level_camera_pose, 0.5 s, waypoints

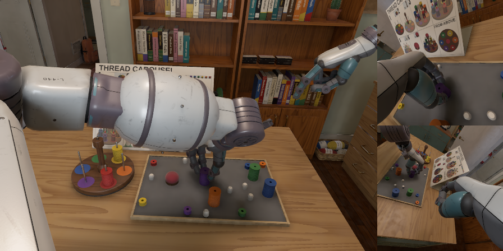R 400 279 664, 0 100 0, -95 0 30, 0, tips 44 96 117, 40 136 150, 8 50 80. L 63 476 559, 0 100 1, 63 1 -78, 23, tips 22 -36 154, 34 -80 155, 9 -79 155. Camera 530, 1 50 86, 100 -3 0
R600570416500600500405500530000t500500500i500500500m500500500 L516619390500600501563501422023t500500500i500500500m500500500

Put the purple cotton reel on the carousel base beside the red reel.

Rm500499500 L515616390500600501563501422008t501487496i499505499m500506498
